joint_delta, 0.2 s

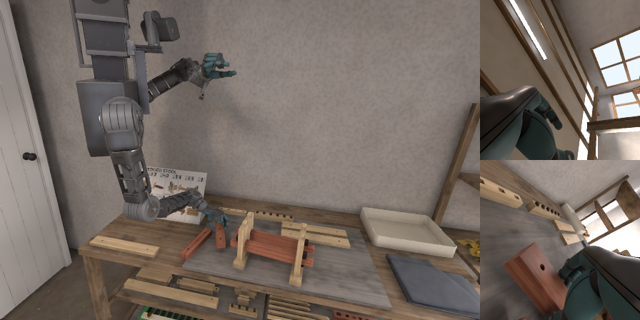R joints 3 4 -52 76 -50 -72 69, 417 -60 74, 14 -37 -92, 97 -11 20, 39, tips 16 19 124, 24 73 125, 6 73 125, -10 43 56. L joints 120 14 -95 110 -33 -27 84, 391 -264 851, 69 -72 0, 64 61 -47, 22, tips 16 -21 124, 15 -72 125, 7 -43 74, -10 -40 66. Torso joints 589. Base. Camera 149 -1100 842, 31 89 -34, 95 -32 4

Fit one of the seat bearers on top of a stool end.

R497503501516502493489485t500524494i499488498m500489497r500500500 B500500500
